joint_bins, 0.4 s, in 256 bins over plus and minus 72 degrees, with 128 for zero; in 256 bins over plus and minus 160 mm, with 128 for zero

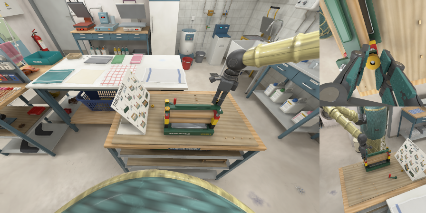R joints 143 37 31 115 -57 -59 160, 666 -228 246, 1 1 -100, 92 -39 0, 22. Torso joints 664. Base. Camera 130 14 684, 69 12 -71, 17 -98 0

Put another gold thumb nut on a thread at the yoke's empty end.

124 133 135 128 122 123 91 77 129 128 128 128
